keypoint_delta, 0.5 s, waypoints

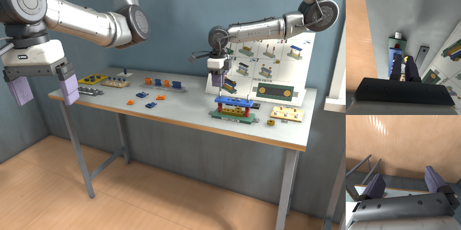R -265 185 470, 0 100 0, -99 0 16, 94. L 147 373 954, 0 100 -1, 49 1 87, 12. Base. Camera 1304, -4 47 88, 100 8 0

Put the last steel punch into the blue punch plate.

R500500500 L525514460494500490506500512 B500500500
